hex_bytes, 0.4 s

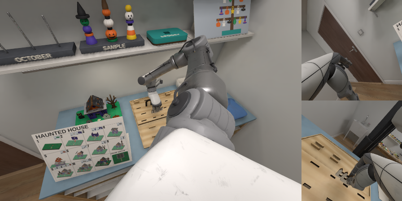R 46 670 533, 0 100 0, 34 0 -94, 0, tips 17 43 134, 18 59 135, 7 48 69, -11 46 61. L -584 529 -134, -39 89 24, 75 46 -47, 104, tips 9 10 133, 25 -112 135, 6 -113 135, -11 -113 131. Base. Head -58 47. Camera 1571, 0 73 68, 100 0 0

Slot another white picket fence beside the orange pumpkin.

3317B87FC8F37ED7FAFFF8008008008008008008008007F48008127FE800800800800800800000800800800800800800800800800800800800800800800800800
